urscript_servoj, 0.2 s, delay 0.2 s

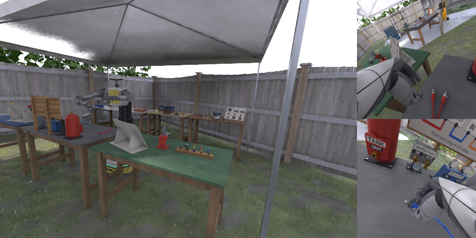R joints 58 46 -76 117 -151 81 -72, 525 -100 88, 1 18 -98, 95 -29 -4, 12, tips 16 37 134, 26 65 135, 7 66 135, -11 45 61. L joints 62 64 -64 123 -133 104 -49, 539 270 223, 17 -10 -98, -50 -86 0, 28, tips 15 -29 134, 25 -73 135, 7 -73 135, -11 -43 71. Torso joints 834. Base. Camera 1855 1883 586, -90 -40 -19, -41 91 4
servoj([1.0055, 0.8047, -1.3285, 2.0351, -2.6301, 1.4169, -1.2552]) # right
rq_move(225) # right
set_thumb([0.016, 0.037, 0.134]) # right
set_index([0.026, 0.065, 0.135]) # right
set_middle([0.007, 0.066, 0.135]) # right
set_ring([-0.011, 0.045, 0.061]) # right
servoj([1.0870, 1.1237, -1.1229, 2.1554, -2.3215, 1.8133, -0.8523]) # left
rq_move(186) # left
set_thumb([0.015, -0.029, 0.134]) # left
set_index([0.025, -0.073, 0.135]) # left
set_middle([0.007, -0.073, 0.135]) # left
set_ring([-0.011, -0.043, 0.071]) # left
set_torso([0.834])
set_base([0.000, 0.000, 0.0000])

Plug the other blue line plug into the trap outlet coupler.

servoj([1.0379, 0.7488, -1.2320, 1.8588, -2.5492, 1.5265, -1.1349]) # right
rq_move(255) # right
set_thumb([0.018, 0.063, 0.123]) # right
set_index([0.024, 0.051, 0.130]) # right
set_middle([0.006, 0.054, 0.129]) # right
set_ring([-0.011, 0.047, 0.060]) # right
servoj([1.0867, 1.1241, -1.1228, 2.1566, -2.3215, 1.8135, -0.8515]) # left
set_thumb([0.015, -0.028, 0.134]) # left
set_index([0.026, -0.074, 0.136]) # left
